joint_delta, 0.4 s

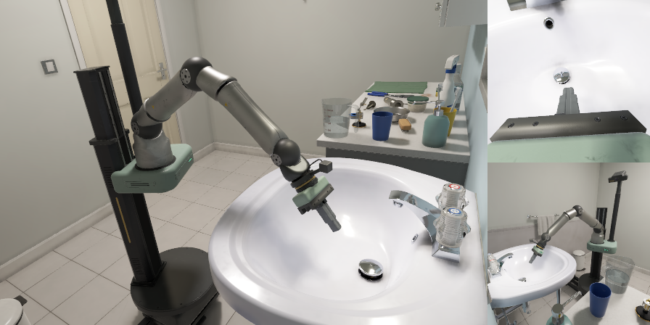R joints 29 54 -3 75 11 13 -10, 706 -396 830, 54 -31 -78, -50 -87 0, 0. Torso joints 455. Base. Camera 626 -1073 1319, -18 90 -40, 98 16 -10

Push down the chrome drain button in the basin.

R493517492481503493508501 B500500500
